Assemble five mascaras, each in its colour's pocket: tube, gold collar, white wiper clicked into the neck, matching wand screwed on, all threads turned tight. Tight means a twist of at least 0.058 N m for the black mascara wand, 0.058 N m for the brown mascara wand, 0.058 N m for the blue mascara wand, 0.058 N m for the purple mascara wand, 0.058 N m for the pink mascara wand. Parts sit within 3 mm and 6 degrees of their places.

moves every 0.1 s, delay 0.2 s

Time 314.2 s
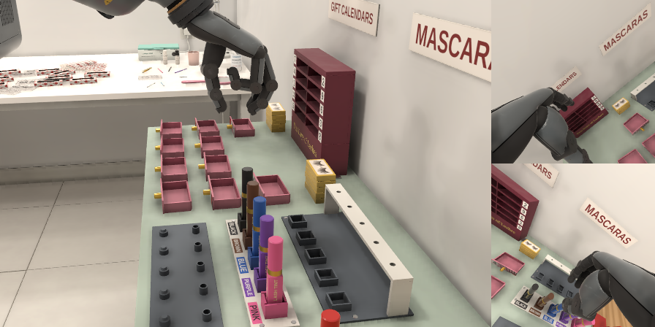C524 R498556422500600499599500512029t517524623i526569625m506569624r487540566e417488348 L496518510501600500401501488096t517513622i529394623m506393625r482393621e426507579

R495519479500487500500
R497517488500489501500
R499509495500494501500
R500503498500498500500
R500500500
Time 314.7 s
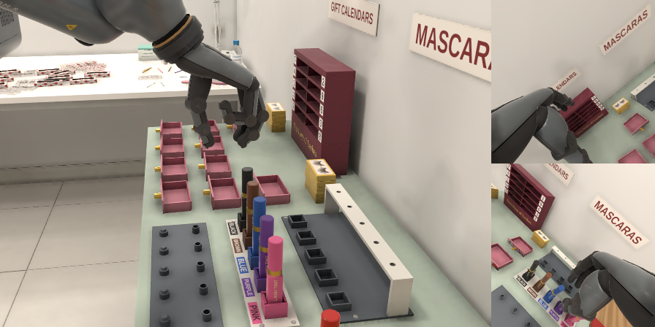C524 R495564411499600499595501532029t517524623i526569625m506569624r487540566e407486345 L496518510501600500401501488096t517513622i529394623m506393625r482393621e426507579

hold
hold
hold
hold
hold
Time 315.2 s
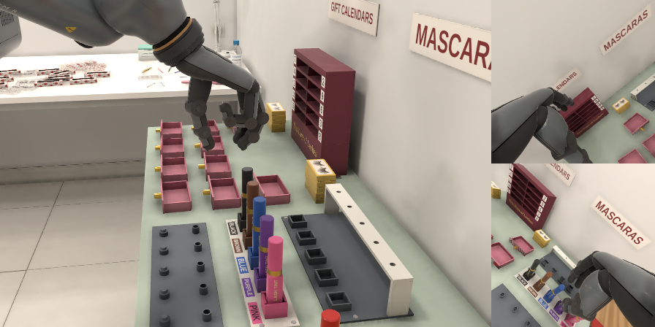C524 R495564411499600500595501533029t517524623i526569625m506569624r487540566e407486345 L496518510501600500401501488096t517513622i529394623m506393625r482393621e426507579

hold
hold
hold
hold
hold
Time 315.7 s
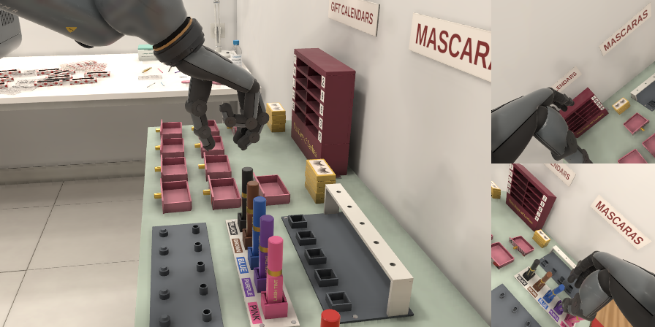C524 R495564411499600500595501533029t517524623i526569625m506569624r487540566e407486345 L496518510501600500401501488096t517513622i529394623m506393625r482393621e426507579

done
